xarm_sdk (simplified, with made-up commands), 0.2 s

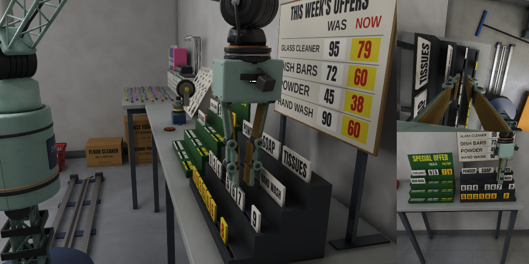R 660 -688 978, -1 1 -100, -100 1 1, 20. Camera 430 -1290 1245, 21 94 -26, 98 -22 0
arm.set_servo_cartesian([659.8, -687.9, 977.8, 179.7, 0.7, -90.5])
arm.set_gripper_position(97)

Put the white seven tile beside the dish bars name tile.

arm.set_servo_cartesian([660.3, -687.8, 974.8, 179.9, -0.1, -90.5])
